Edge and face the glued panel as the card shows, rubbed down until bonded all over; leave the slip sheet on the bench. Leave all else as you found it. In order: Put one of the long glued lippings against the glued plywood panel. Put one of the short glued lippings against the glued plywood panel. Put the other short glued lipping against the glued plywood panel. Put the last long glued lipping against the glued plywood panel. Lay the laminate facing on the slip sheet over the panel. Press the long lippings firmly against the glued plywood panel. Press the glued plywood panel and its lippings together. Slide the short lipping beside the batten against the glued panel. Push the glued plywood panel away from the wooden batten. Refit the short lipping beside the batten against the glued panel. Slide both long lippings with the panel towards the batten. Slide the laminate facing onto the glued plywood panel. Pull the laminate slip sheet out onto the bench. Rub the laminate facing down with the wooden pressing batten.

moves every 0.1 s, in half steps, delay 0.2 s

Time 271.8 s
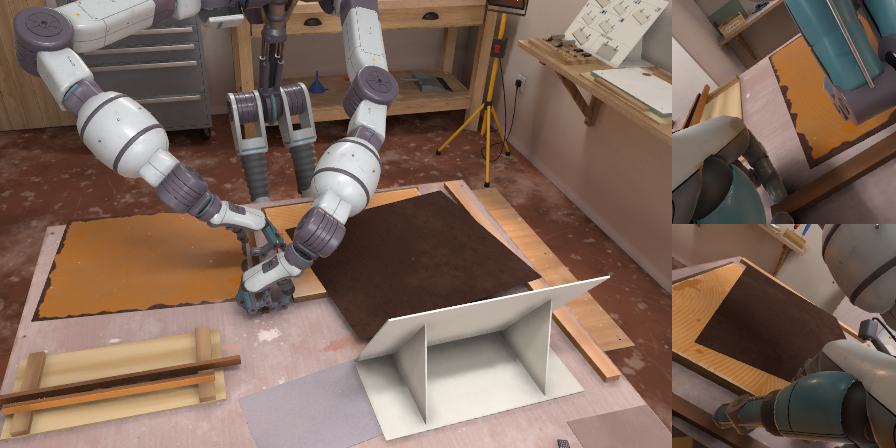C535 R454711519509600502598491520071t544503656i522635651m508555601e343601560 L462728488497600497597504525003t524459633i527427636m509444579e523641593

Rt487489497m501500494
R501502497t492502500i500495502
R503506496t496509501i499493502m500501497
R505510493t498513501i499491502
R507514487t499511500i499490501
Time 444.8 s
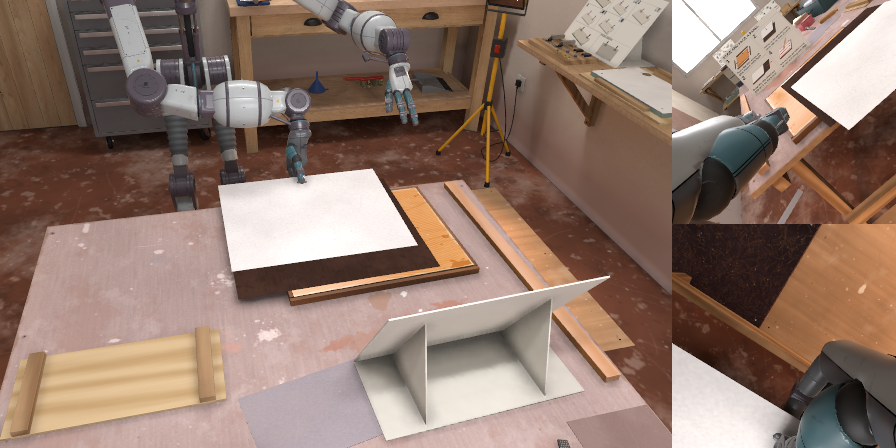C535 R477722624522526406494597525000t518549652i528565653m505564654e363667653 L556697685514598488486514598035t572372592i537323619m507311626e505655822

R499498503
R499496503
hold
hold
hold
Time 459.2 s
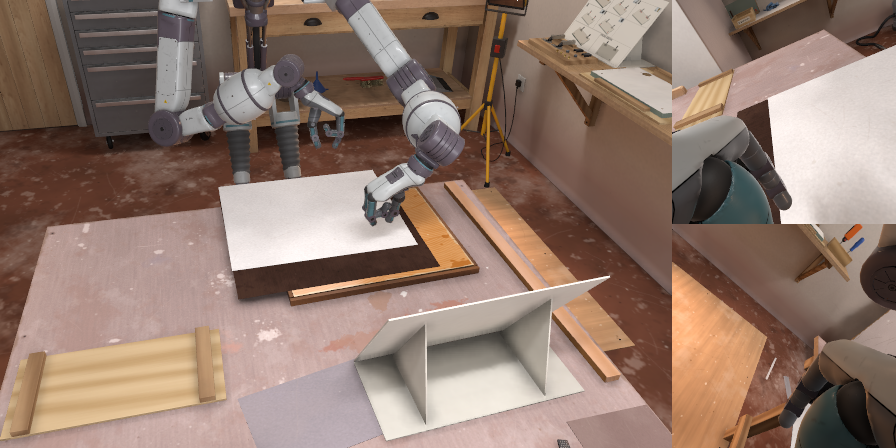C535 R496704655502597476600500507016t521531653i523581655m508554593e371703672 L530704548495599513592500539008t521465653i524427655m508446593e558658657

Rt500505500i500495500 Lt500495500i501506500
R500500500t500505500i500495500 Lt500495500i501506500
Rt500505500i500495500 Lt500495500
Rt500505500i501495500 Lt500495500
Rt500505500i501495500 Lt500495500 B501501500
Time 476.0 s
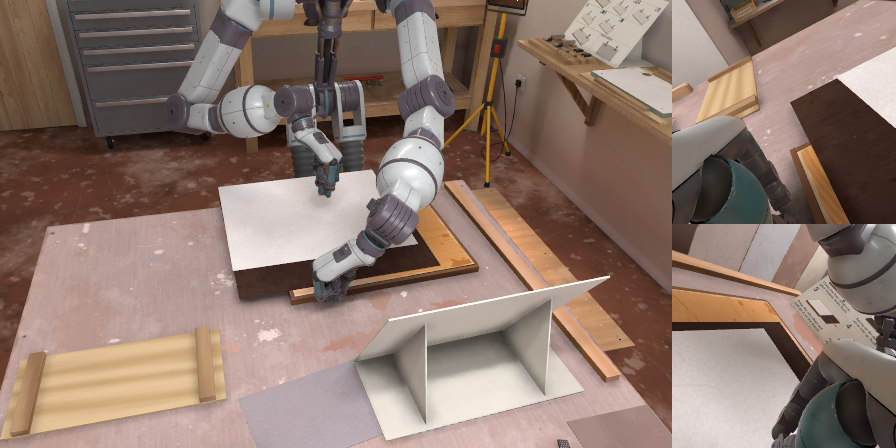C535 R490704579497598481562487423000t520549653i526565655m509555585e384689669 L498721493497600509595500532000t519452651i527437655m509446585e560647597

R431502455498526496500 L480506501e494496497
R452502469499518498500 L485504501e496496497
R474500482499510498500 L492504502e499498498
R492500493
hold
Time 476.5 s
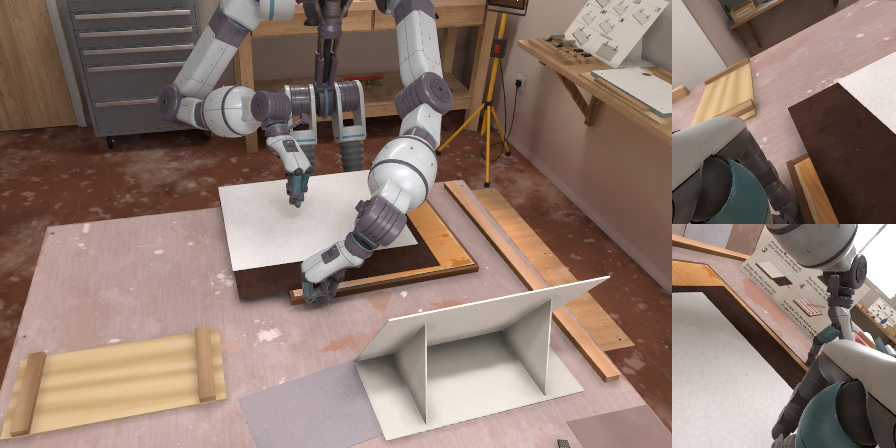C535 R476705570498598482548485413000t520549653i526565655m509555585e379686674 L494722493497600509595500532000t519452651i527437655m509446585e558645596

hold
hold
Rt503503499i500503501m500500501
Rt526513495i498529504m499499517
R500500500t550529483i499570495m497521554
Rt555545466i507598469m496581566
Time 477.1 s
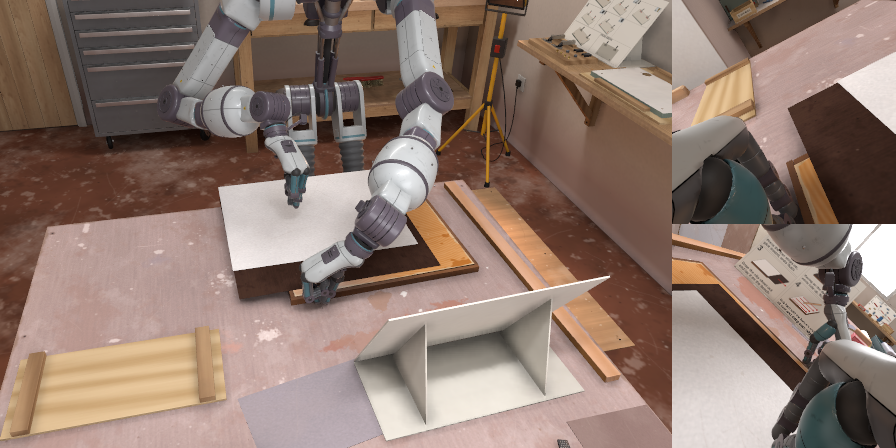C535 R476705570497598481548485413000t527552652i525573657m509554589e380686674 L494722493497600509595500532000t519452651i527437655m509446585e558645596

Rt535555452i513580462m498633522
Rt506552452i512544470m500613486
Rt495533468
Rt494514486
Rt494506496i501501499m501504496
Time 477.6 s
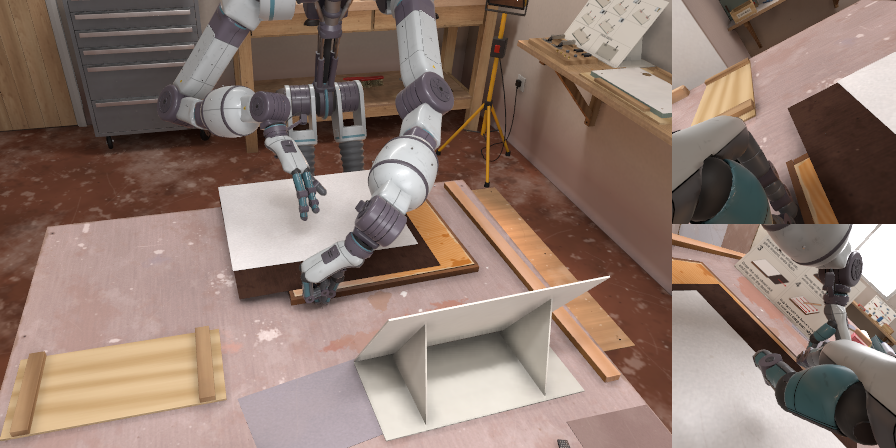C535 R476705570497598481548485413036t580622594i537673626m506686630e380686674 L494722493497600509595500532000t519452651i527437655m509446585e558645596

R497506499t495503500i500501499
R493518499t495502501m500501499
R483536498501502502500t497500503i500501498
R471556497t499500501i500501498
R469566496i500501499
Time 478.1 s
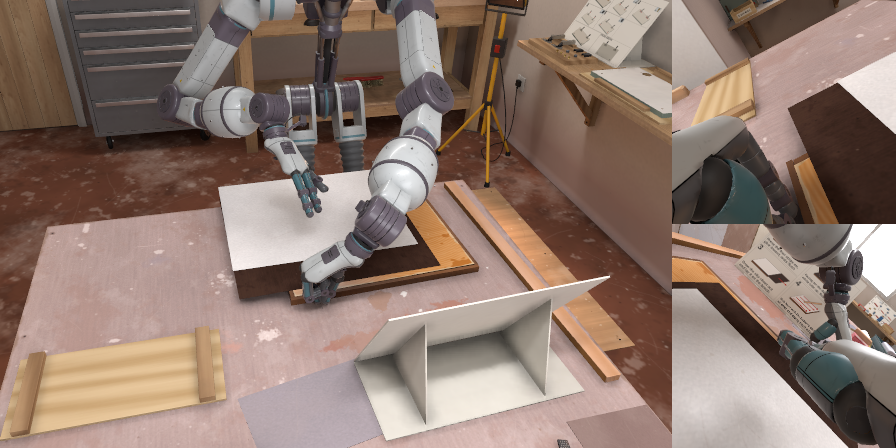C535 R474709570496598482547486413033t573628592i537674624m506689626e379686676 L494722493497600509595500532000t519452651i527437655m509446585e558645596

R474564498i501505494 Lt501499500
R481552499
R490540498
R497532499i500500499
R500528500
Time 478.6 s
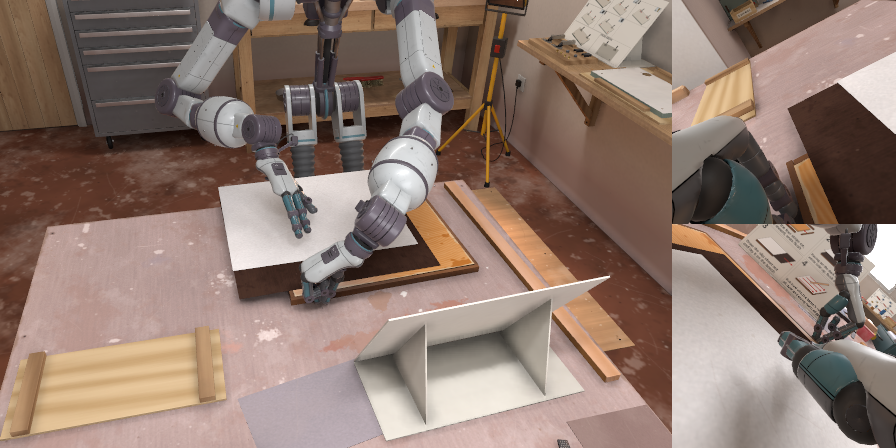C535 R468724569496598482547486413034t572628592i538675623m506689626e376684683 L494722493497600509595500532000t519452652i527437655m509446585e558645596

R500526500i500500499
R500528500i500505494
R501528502
R501528502i501505494
R500526500i502502496
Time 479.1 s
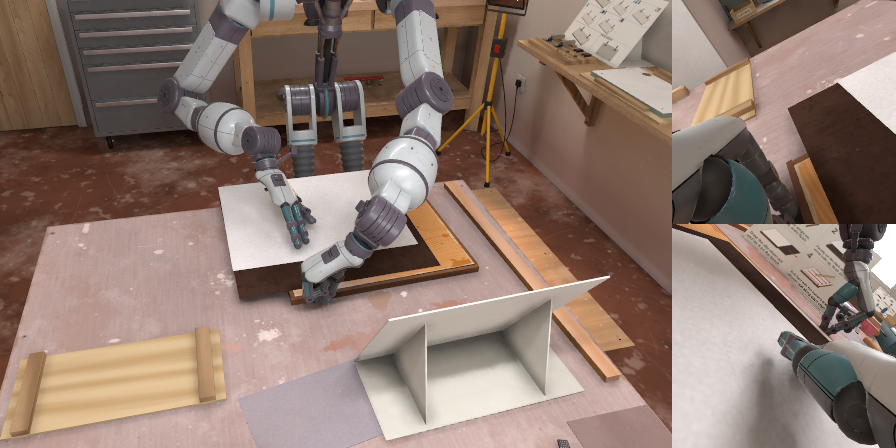C535 R468730569497598481547485413034t572628592i537675623m506689626e378685685 L494722493497600509595500532000t519452652i527437655m509446585e558645596

R498524501i502501498
R498520501i502497503
R500518500507500505500i503499500m501496504
Ri503496503m501496505
Ri504498500m501495506
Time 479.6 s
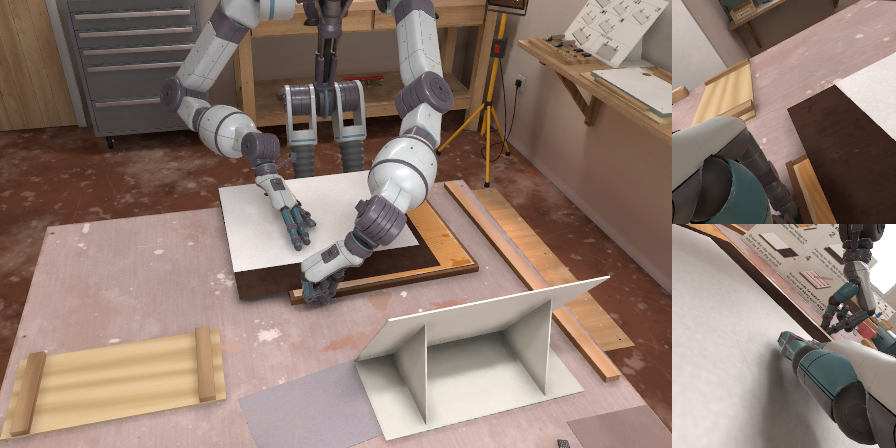C535 R469733569499597477547480414037t572628592i536679617m506692622e379685688 L494722493497600509595500532000t519452652i527437655m509446585e558645596

Ri504495503
R500514500i504497500m501494507 L500500500
R500516500i504499499m501493508 L499500503
R498520501i503498500m501493509 L497502504e513498500
R498522501i502497502m501492510 L497502504e515494499
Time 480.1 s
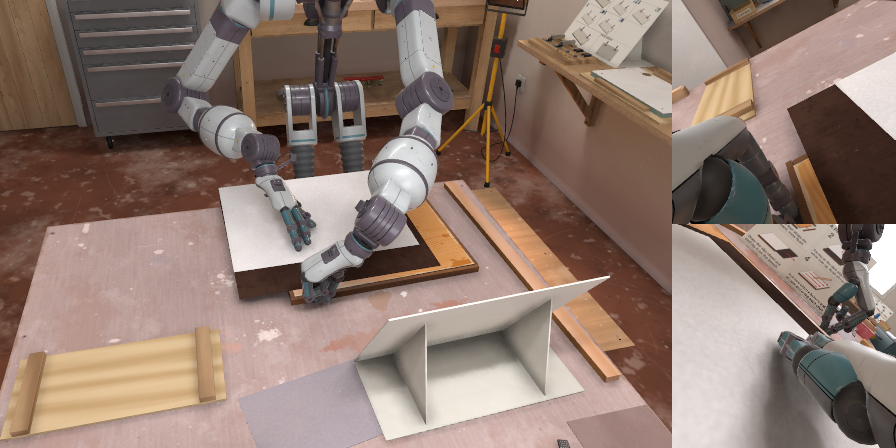C535 R469734569499597477546480414038t572628592i538680614m506693621e379685689 L494722494497600509595500532000t519452652i527437655m509446585e559646596

R500522500i501497504m501490511 L500502504e513496500
Ri501497505m502489513 L498502505e514500501
Ri501496506m502488513 L497504506e514500501
Ri500496506m502488513 L496504509e514500501
R498518501i500495507 L494504510e513502502
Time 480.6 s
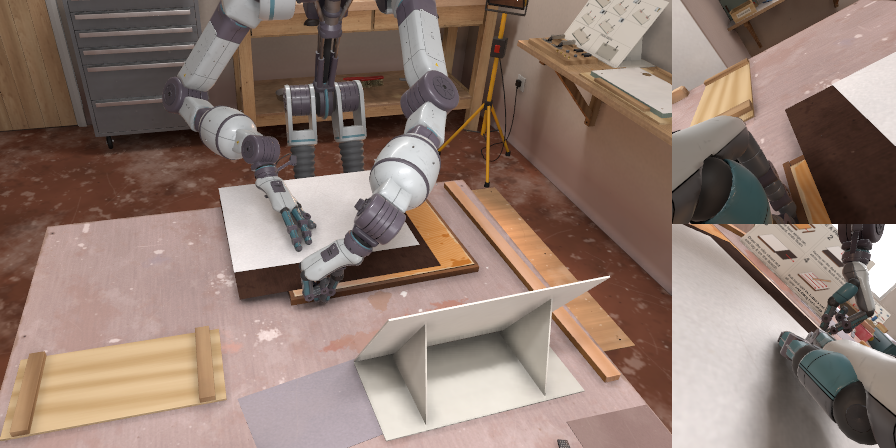C535 R469735569499597475546478414039t572628592i539680613m505694621e380686690 L494722495497600508595500532000t519452652i526436655m509446585e563645596

Ri500495507m502487514 Le508504502
Ri500495507m503487514
Ri500495508
Rm503486515 Lt502498500
Rm503485516
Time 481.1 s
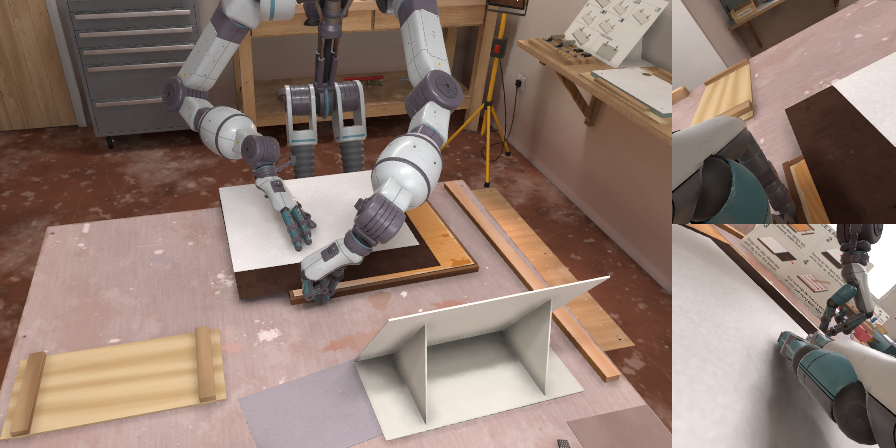C535 R469734569500597475547478414038t572628592i539680615m505692622e379685690 L493722495497600508595500532000t519452652i526436655m509446585e564644596

Ri499492510m504485516
Ri499492510m504484516
Rm504484516
Ri500493508m504484516 L497504506
L496504502
Ri499493508 L499502498e493488495
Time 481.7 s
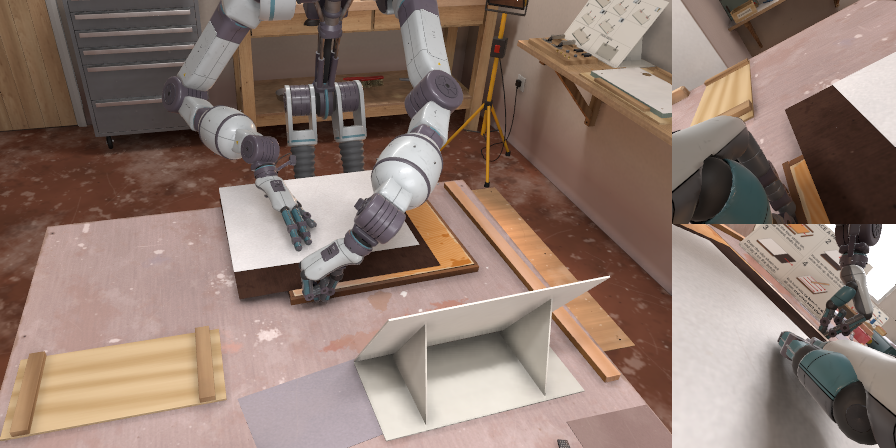C535 R469734569500597474547477415036t572628592i538679618m505691625e379685690 L494722495497600508595500532000t519451652i526436655m509446585e564644596

Ri499494507m505484516 L501502493e491482491
Ri499493508 L514500492e505484493
L537500501e540490499
Rm505483516 L559500509e567496507
L568502516
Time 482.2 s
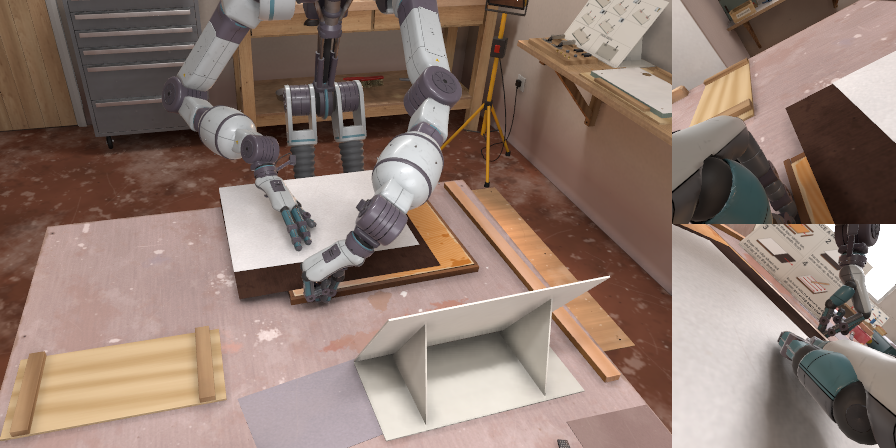C535 R469734569500597474547477415036t572628592i539679618m506691625e379685690 L497722494497600508595500532000t519451652i527436655m509446585e566641594

Ri498493508m505483516 L566502517
Ri498492508 L560502515
L544504515
Ri498492508 L522504511t501499499
Ri498491509 L506502506
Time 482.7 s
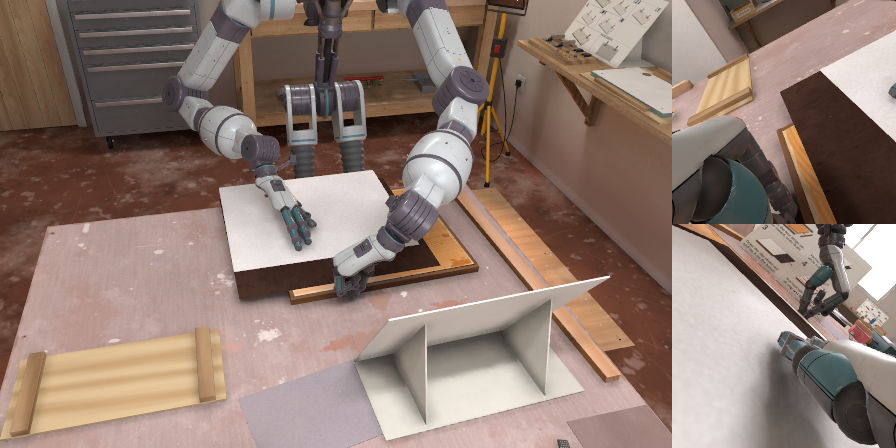C535 R469734568500597474547477415035t572628592i538678619m506690626e380685690 L513722499497600508595500532000t519451652i527436655m509446585e584643599

L497502504
L497502506
Ri497491509 L495504507
L496504509
Ri497490510 L494504510
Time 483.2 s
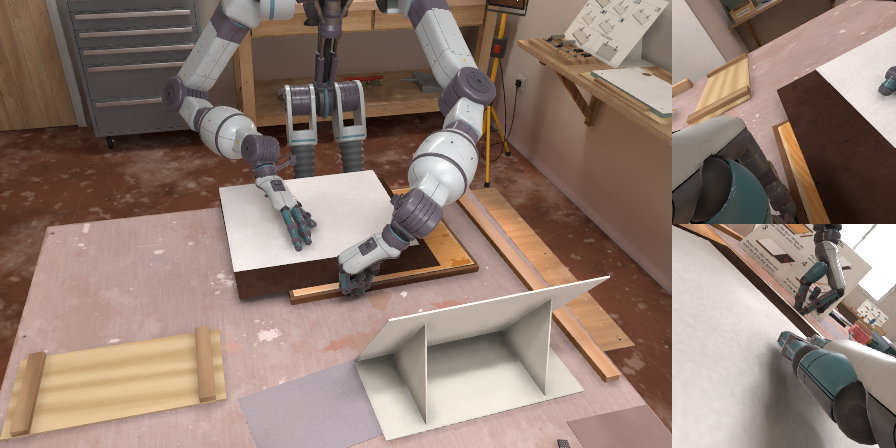C535 R469734568500597474547477415035t572628592i538677619m506689626e380685690 L514722501497600508595500532000t519452651i526436655m509446585e586644600

L494504510
L494504510
Ri497490511 Lt501498500
hold
Rm506485515
Ri497490510
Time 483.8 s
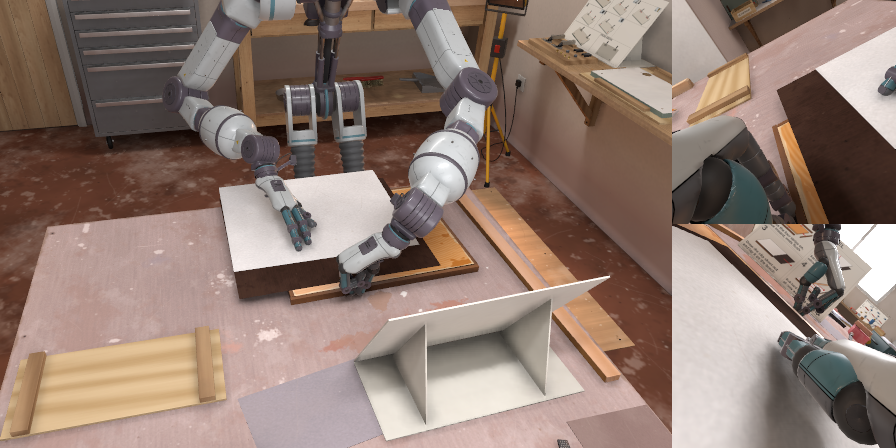C535 R469734568500596474547477415035t572628592i538677619m506689626e380685691 L514722501497600508595500533000t519452651i526436655m509446585e587644601

hold
Rm506485514
Rm506486513
R496526505 L495504507
R496522505 L496504505
R496516502i497491509 L496502500
R496510502m506487512 L497500495
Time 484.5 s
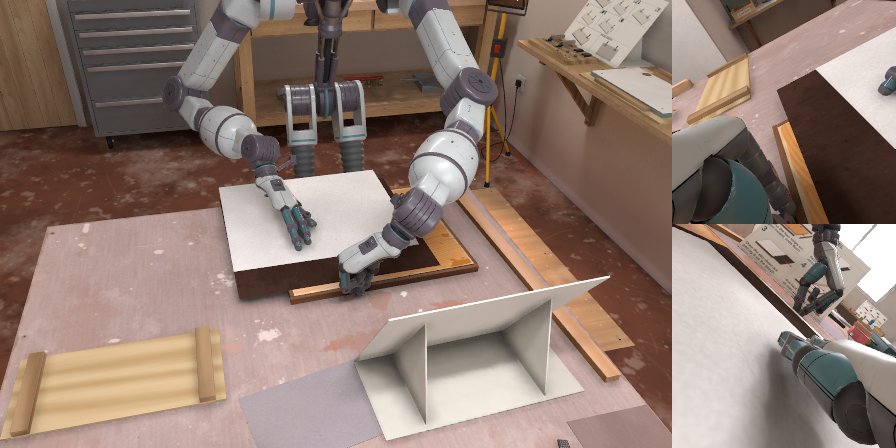C535 R469733569500596473547476415034t572628592i538677620m506689627e380685691 L514722501497600508595500532000t519452652i526436655m509446585e587644601

R496504502i496492508 L507498492
R498498501m506489510 L524496494497502499500
R498492501m504490509 L547492500494504501500e542494511
R499482503 L576488511490504503500e573496527
R500468504i500498502 L598486518490506503500e587502540
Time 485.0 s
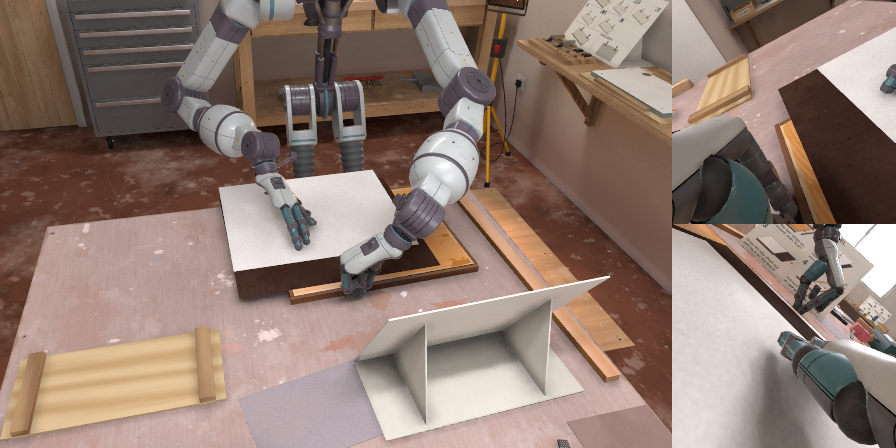C535 R469730568498597477547481414029t572628592i535671626m510684632e379685687 L519721500497600506595501531000t519452652i527436655m509446585e590643601

R503452510i502503497m500494505 L606488525490506503500e585504545
R507444521506498503500i503507493m497506495 L604496529495504503500e579504546
R514434540504494503500i503507493m495510491 L604496529e571498544
R516440551504492503500i502505495m496511490 L604502533e564500543
R514452543503494501500m498507493 L604500533e560498545
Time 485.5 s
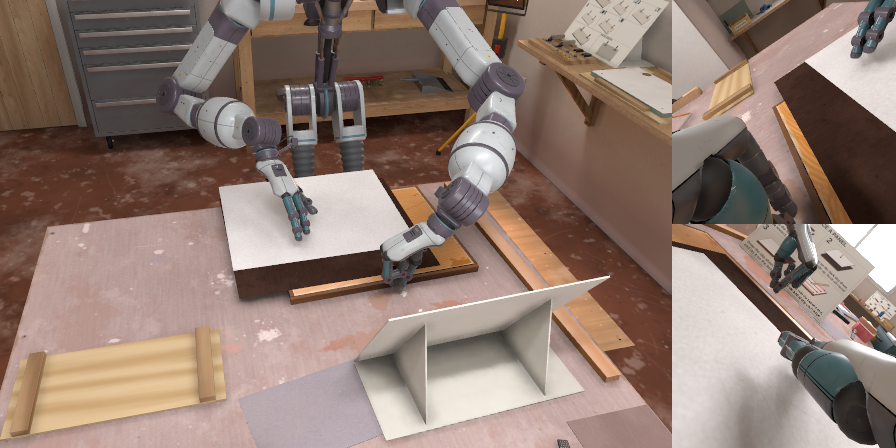C535 R470717574496598481549485414030t573628592i537675622m508683633e375683684 L547718506496600499596505527000t519452652i527436655m509446585e613643613

R511470528i500501499 L606500532500500500500e555494543
R505488513 L606502532e552494542
L606500532e548492540
L605506535e544496540
R500502500 L603500531e540492537
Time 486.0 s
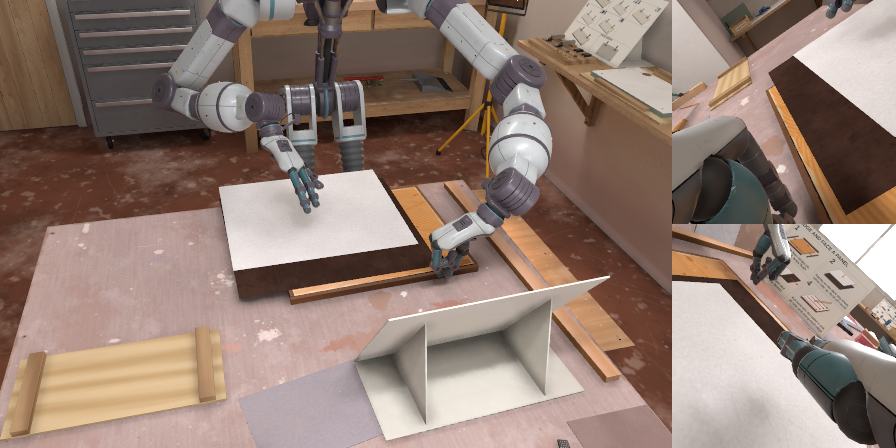C535 R472709580497598482551486415035t572628592i538677620m507690626e373681684 L575717515495600498596505527000t519452652i527436655m509446585e629642625

L599498533e538492534
L579502537e535494536
L548510543e532500539
L518512547e531502540
L500514550
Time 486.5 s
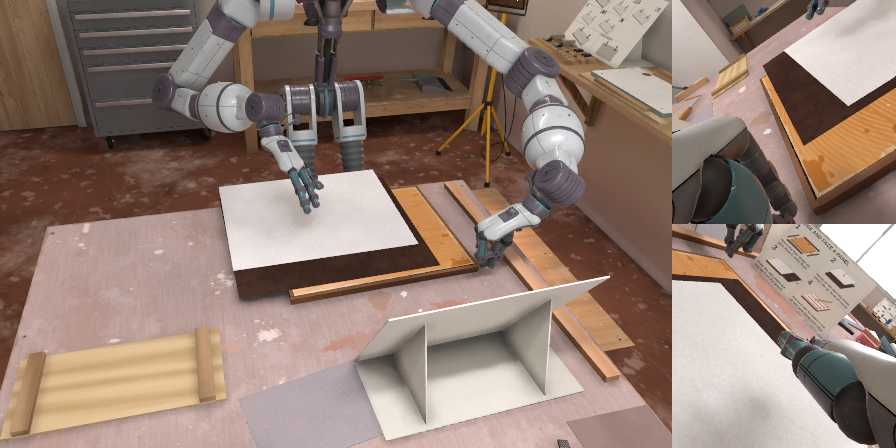C535 R472709580497598482551486415035t572628592i538677620m507690626e373681684 L597717523495600498596505527000t519452652i527436655m509446585e639640636

L490512544
L487516534
L486514521
L485512510
L486510503
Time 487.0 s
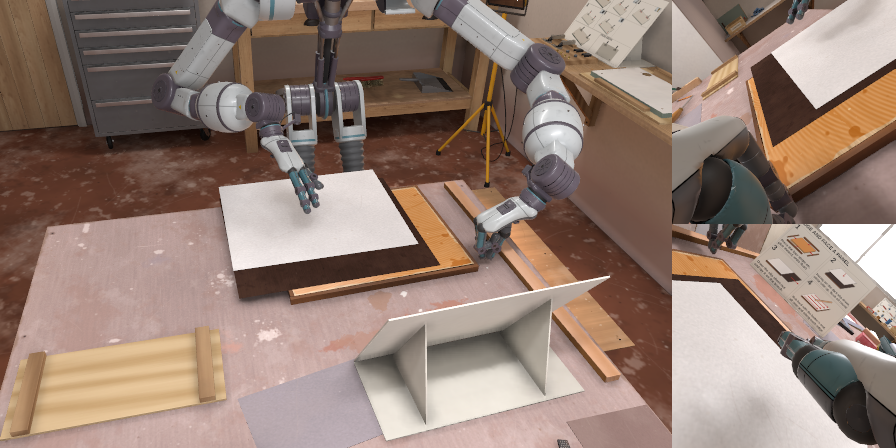C535 R472709580497598482551486415035t572628592i538677620m507690626e373681684 L596720534496600498596505527000t519452652i527436655m509446585e644642645

L489506501
L491502500
L492500498
L492502498
L492502498
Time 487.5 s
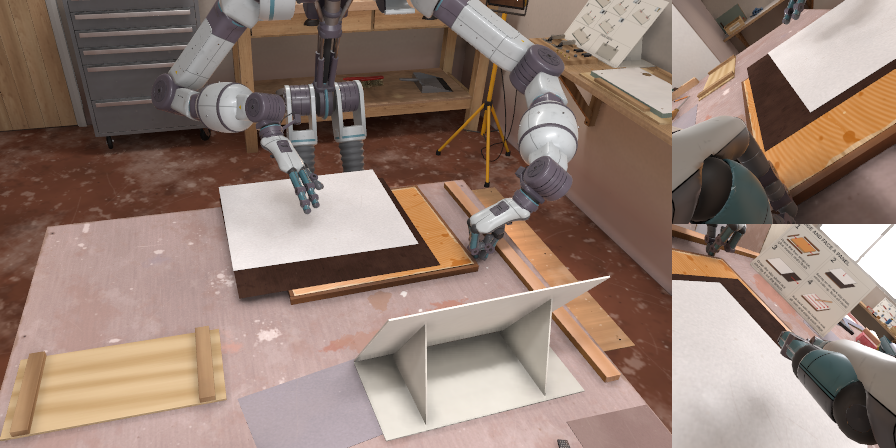C535 R472710580497598482551486415035t572628592i538677620m507690626e374681684 L593722535495600499596505527000t519452652i527437655m509446585e644643645

L489500497t501498499
L487500498i500497501
L487500498
L487500498t501497499
hold
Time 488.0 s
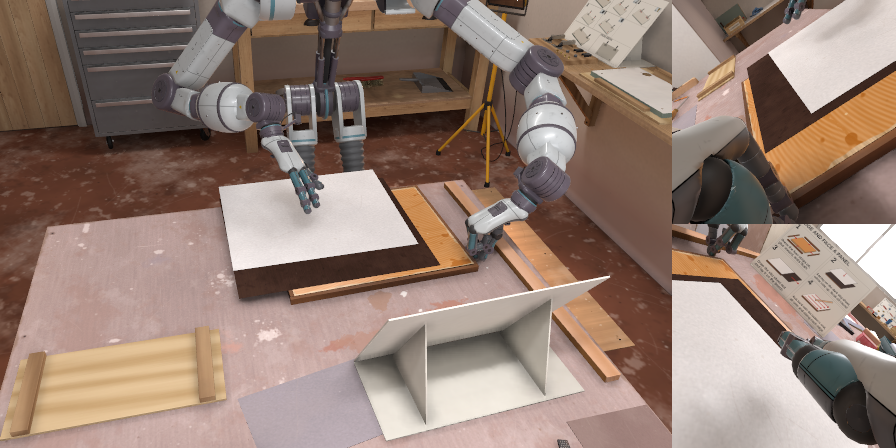C535 R472710580497598482551487415035t572628592i538677620m507690626e374681684 L592722535496600499596505527000t519454652i527441654m509446585e643643645

hold
Lt501497499i500495502
hold
Li500494502
Lt501498499
L496500500
L499500503
L504500503
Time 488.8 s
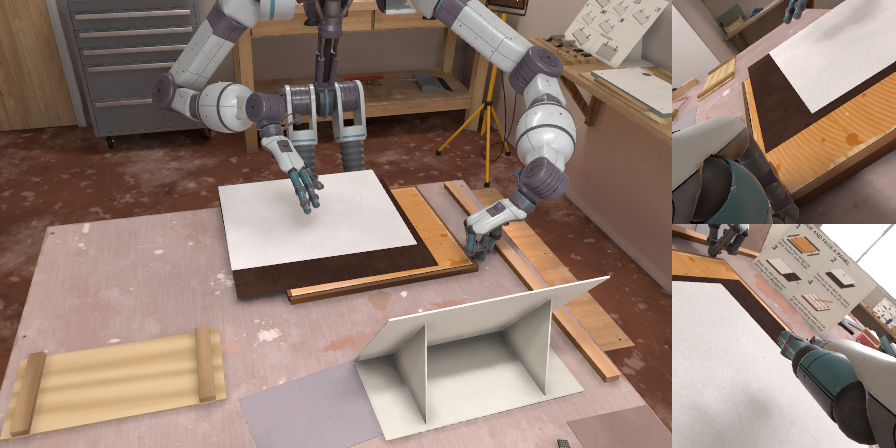C535 R472710580497598482551487415035t572628592i538677620m507690626e374681684 L592722534496600499596505527000t519455651i528440654m509446585e643643644

L508498502
L511496499
L514492492t501490497i501507497m500500501
L515488481t503479493i502521491m500500499
L514484472t503474489i504525487m500499497e490488473
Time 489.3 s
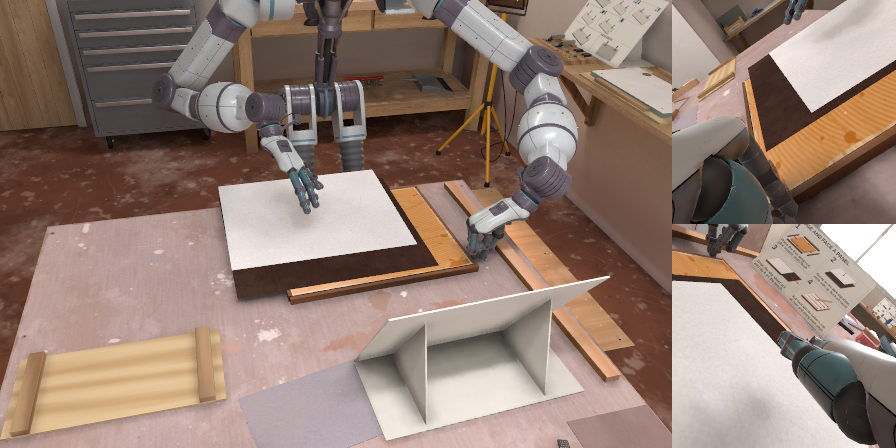C535 R472710580497598482551486415035t572628592i538677620m507690626e373681684 L594721534495600499596505527000t520451650i528438655m509446585e643643644

L512482464t503482493i504518491m500500496e487486466
L512480459t502511502i502493503m500500509e483488464
L512482462t502509502i502492503
L511484469m500500509
L507488478t501504501i501498501
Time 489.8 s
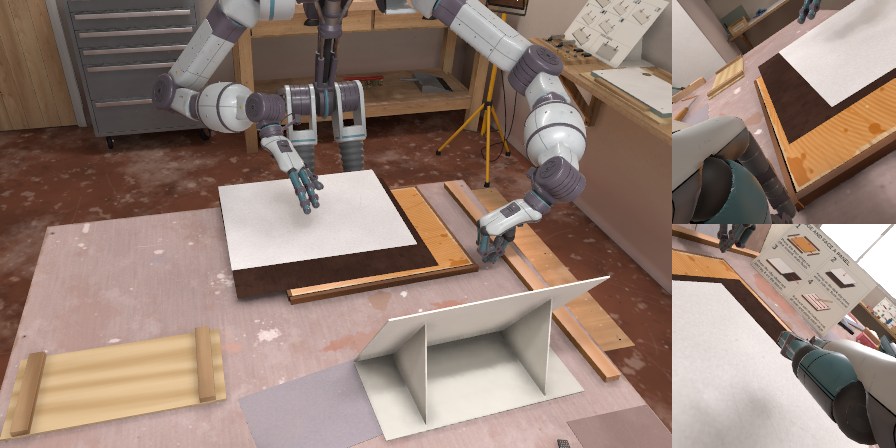C535 R472710580497598482551487415035t572628592i538677620m507690626e374681684 L598716525495600499596505527000t519455651i526433655m509446590e640640636

L505494488
L500498496t501501501i499502499
Lt501500501i499502499
hold
Lt501498500i499501500
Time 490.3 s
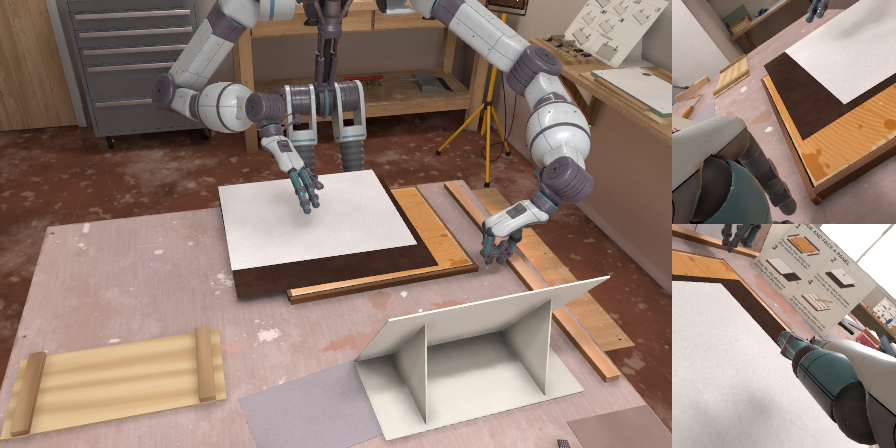C535 R472710580497598482551487415035t572628592i538677620m507690626e374681684 L599714522495600499596505527000t520459652i526433656m509446593e638639634

R509500504501496502500 L502502504t501497500
R528498514501488502500 L500508509i500502500
R551496527499480503500 L500516518t501497500i500502499
R574494542498472505500 L502522524t500497501
R589492548498468505500 L501524527t500497501
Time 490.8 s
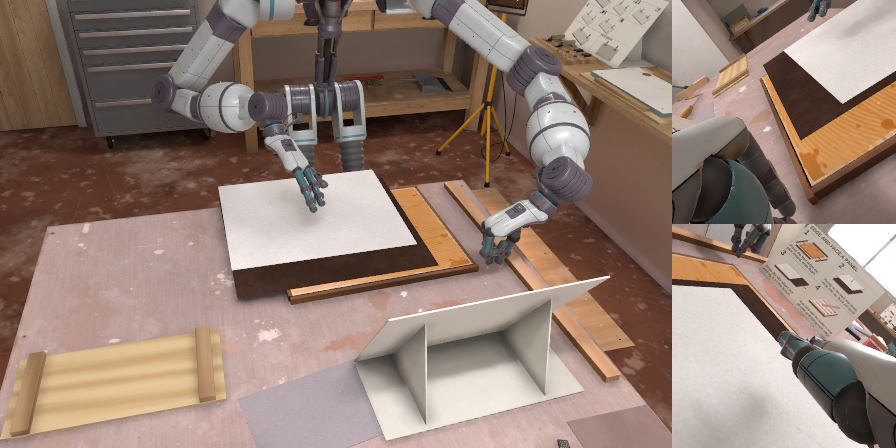C535 R478709584497598482558487420035t572628592i538677620m506690626e374682682 L599716523495600499596505527000t521455653i526435655m509446593e639640635

R592492549500466504500 L501522522t500496500i499500500
R593494550500466504500 L494518514t500494500
R593492550500464504500 L492514506t501490497i501509497m500500499
R592492549502464504500 L491508500t503480492i504521492m500500496
R592492549503466505500 L493504499t502484494i503518494
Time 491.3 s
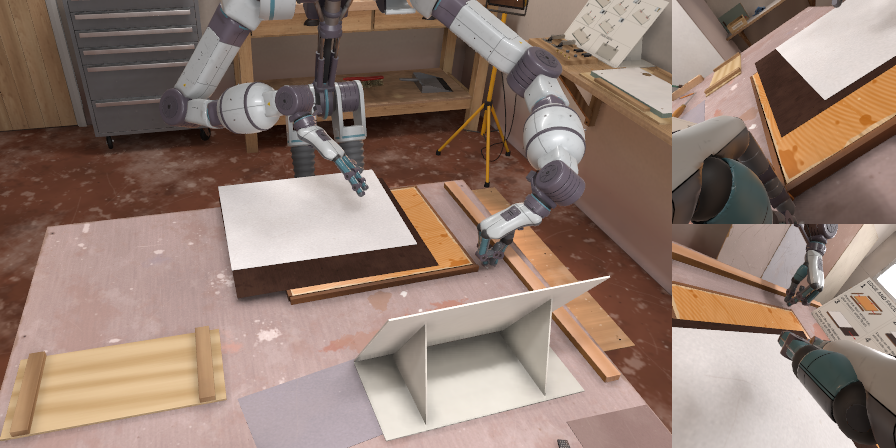C535 R503707597497598479581490442035t572628592i538677620m506690626e384689671 L598721528495600499596505527000t521450654i525434655m509446593e640642640

R593492550500466504500 L495502498t501492497i500509497m500500496
R593492550500466504500 L496500497t499499499i497502499m500500496
R592492549502466504500 L495498498t500499499i500501499m500500496
R592492549502464504500 L495500498t501497499m500500496
R593492550503464505500 L496500500m500500498
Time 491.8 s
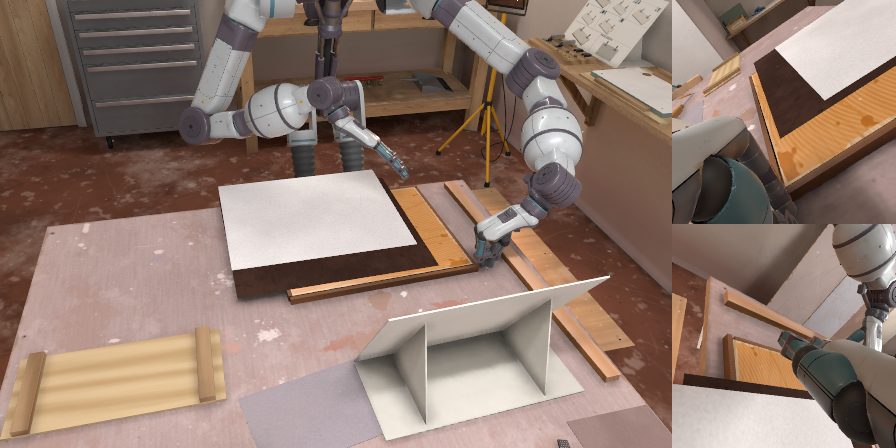C535 R527705611498597477596495471035t572628592i538677620m506690626e403698658 L596722528495600499596505527000t520452653i526436655m509446586e640643639

R593492548501466506500 L497500499
R584492543500468504500 Lm500500501
R566494535501476502500
R542496523503484501500 L498500501
R517498511
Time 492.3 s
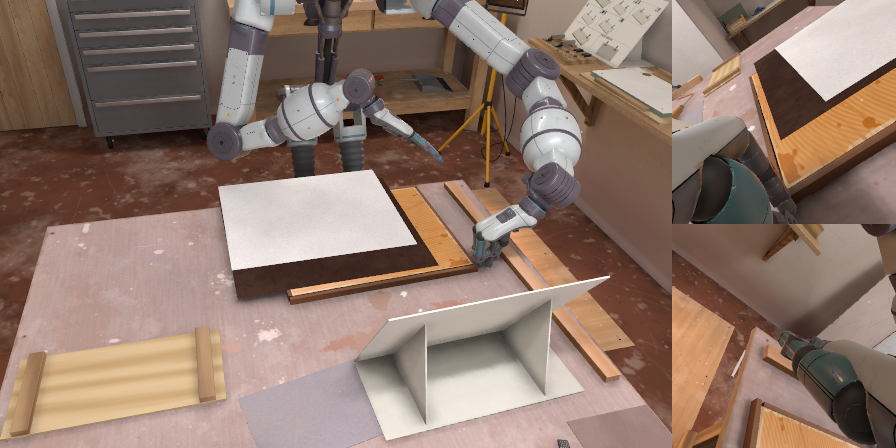C535 R550703623500597475600500500035t572628592i538677620m506690626e425702646 L596722528495600499596505527000t521451653i526435655m509446585e639643639

R504500503
Lt500498499
hold
Rt503499501i499499502m500499501 Li500502500
Rt520481511i495490511m499478518
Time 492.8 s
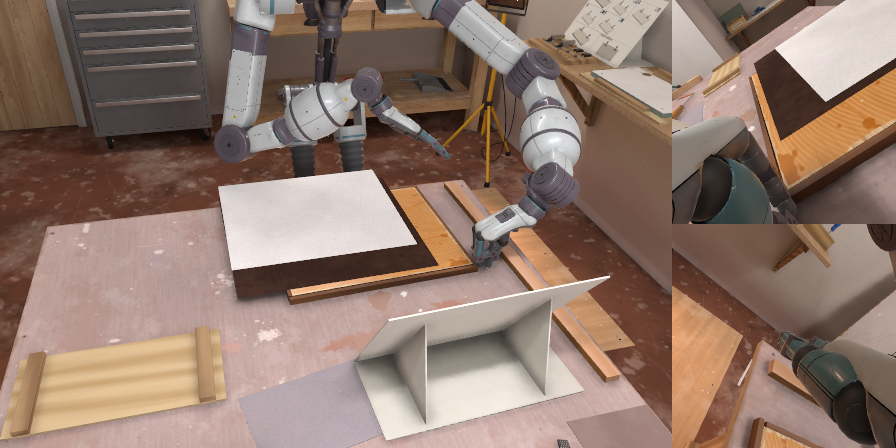C535 R552703624501597476600500504035t573628592i538677620m506690626e428703645 L595722528495600499596505527000t520451652i526435655m509446585e639643639

Rt526448533i489475522m499420528
Rt505413552i488465526m501378493
Rt456392551i490467520m503394448 Lt501497499
Rt430407531i494480511m501446441
Rm500488469
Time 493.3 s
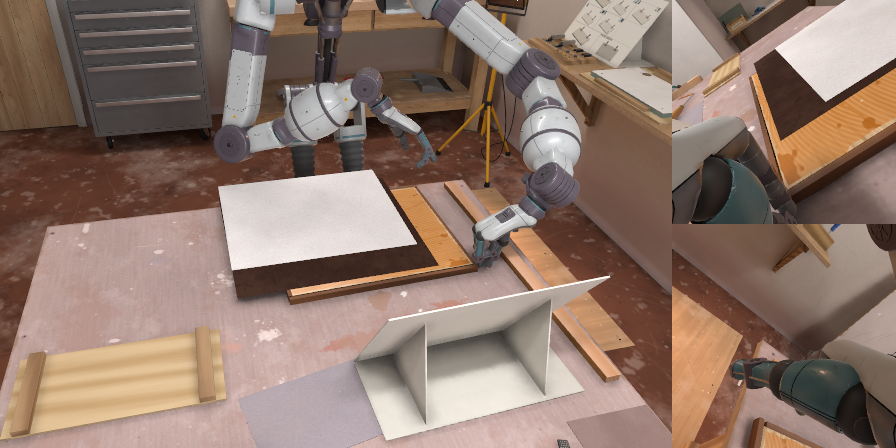C535 R552703624501597476600500504051t571527652i524639649m507559612e427703645 L595722528495600499596505527000t520451652i526435655m509446585e639643639

Rt469480499i499493503m501498492
Rt486490497m500499497
R500502500t492501499i500494502 L502500499
R499506498t496503500i500494502 L504498500
R499510498t499506500 L506498499
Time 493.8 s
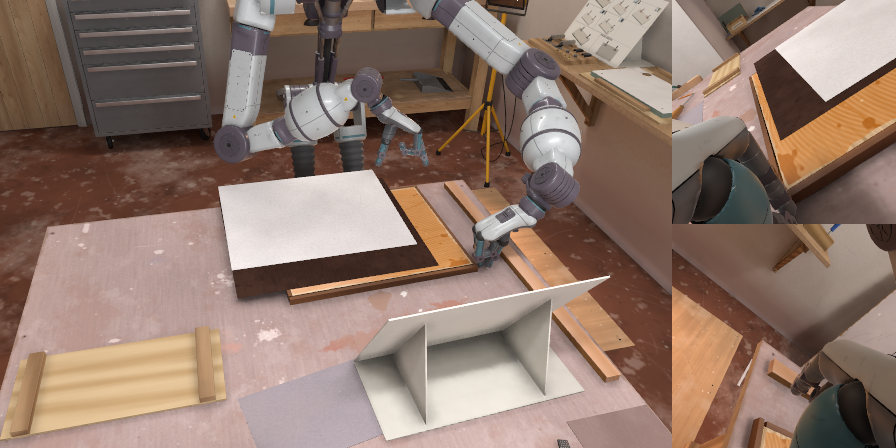C535 R552703624501597476600500504081t523490653i522630653m508554594e427703645 L596722528495600499596505527000t520451652i526435655m509446585e639643639

R497512499t500505500i500494501 L512498496
R497510499t500504500i500493501 L513496491i501503499e499490489
Rt499504500i499494500 L512494480
Rt499505500i499495500 L510492472i500502499
Ri500496500 L505494470503500501500
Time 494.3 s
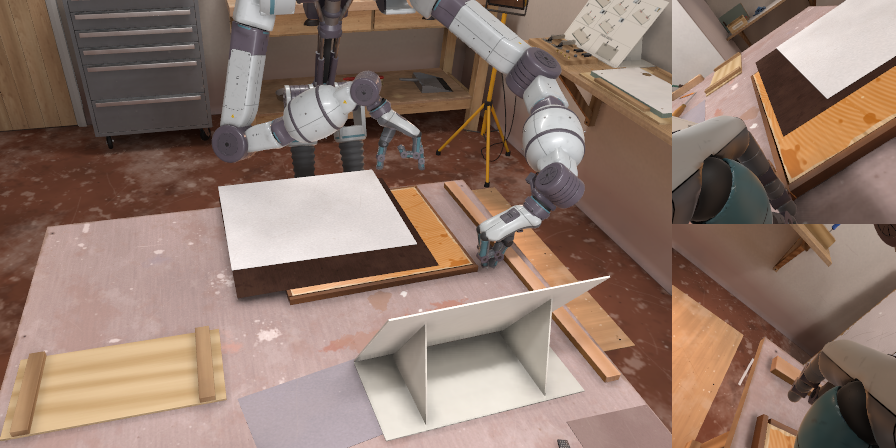C535 R552705624501597476600500504067t521499653i521618655m508554593e426702646 L599721525495600499596505527000t521451652i526435655m509446585e639641637

Rt500504500i500496500 L492494472506498499500
Rt500504500i500496500 L476498481511496499500
Rt500504500i500496500 L467500488512496498500
Rt500504500i500496500 L464500492512496498500
Rt500504500i500496500 L467500493512496498500
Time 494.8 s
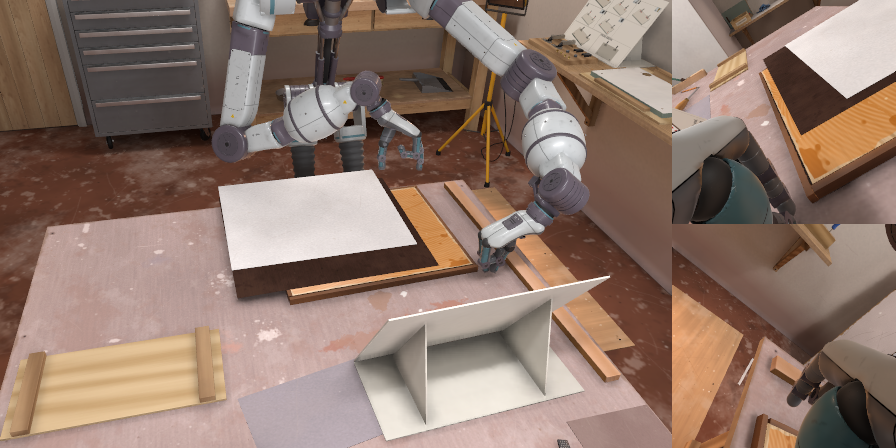C535 R552705624501597476600500504057t521505653i521612655m508554593e426702646 L594720520495600507595502530000t521451652i526435655m509446585e632641628

Rt500504500i500496500 L475502495511496499500
Rt500504500i500496500 L482500496507496501500
Rt500504500i500496500 L493500499
Rt500504500i500496500
Rt500504500i500495500
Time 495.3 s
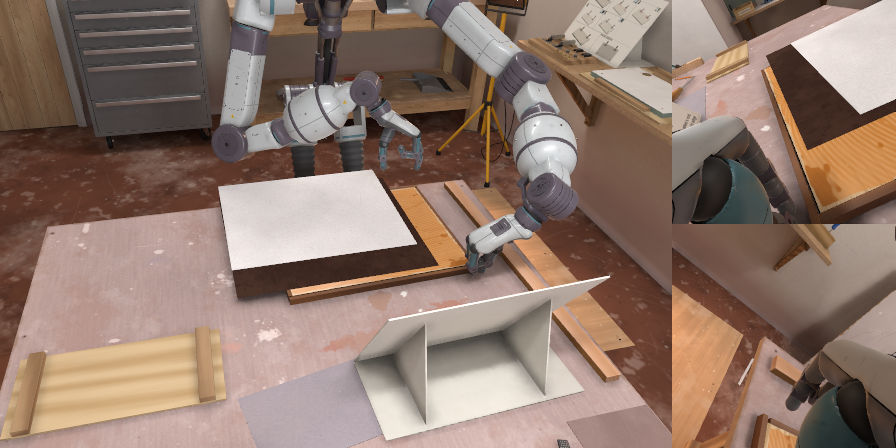C535 R552705624501597477600500504050t521510653i521606655m508554593e426702646 L589720519495599514595500533000t521451652i526435655m509446585e628641624

Rt500504500i500495500
Rt500504500i500495500
Rt500504500i500495500
Rt500504500i500495500
Rt500504500i500495500
